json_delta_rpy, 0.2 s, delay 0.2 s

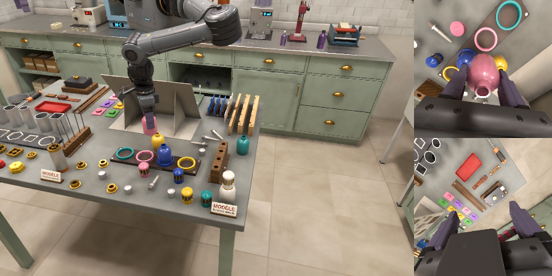R 425 -459 493, 0 0 -100, 0 -100 0, 94. L 317 344 188, 0 0 -100, -40 -92 0, 54. Base. Camera 768 1131 751, -56 -58 -59, -72 69 0

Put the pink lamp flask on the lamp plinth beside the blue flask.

{"left": {"position": {"x": 9.4, "y": -4.8, "z": -30.6}, "rotation": {"roll": -0.3, "pitch": -0.1, "yaw": -1.3}, "grip": 0.52}}
